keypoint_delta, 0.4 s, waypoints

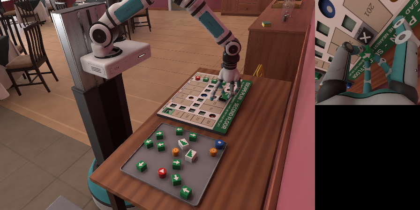R 310 616 985, 0 100 -1, 64 0 -77, 29, tips 0 -23 146, 89 -29 145, 13 18 146, -13 18 146, -89 -29 145. Base. Camera 689, -5 55 83, 100 9 0

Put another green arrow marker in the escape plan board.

R560501629504499485497499520t500513494i500500500m497489495r503491496l500500500 B500500500
